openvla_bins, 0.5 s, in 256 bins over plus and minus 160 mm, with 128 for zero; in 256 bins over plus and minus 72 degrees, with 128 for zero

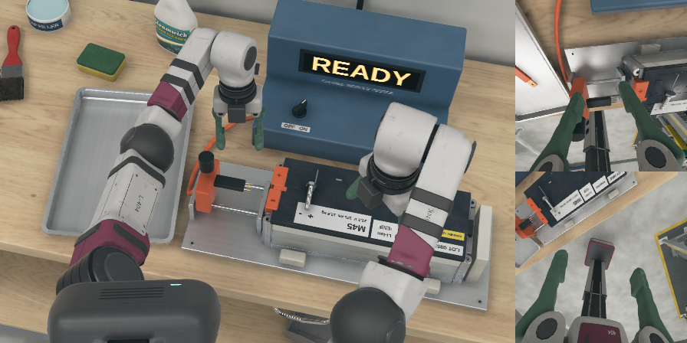R 177 69 1201, -2 55 83, 54 71 -46, 100. L -34 -60 1583, 2 69 72, 100 2 -4, 57. Camera 1440, 2 -55 -83

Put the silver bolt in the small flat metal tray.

128 128 128 128 128 128 255 206 169 97 117 132 136 144
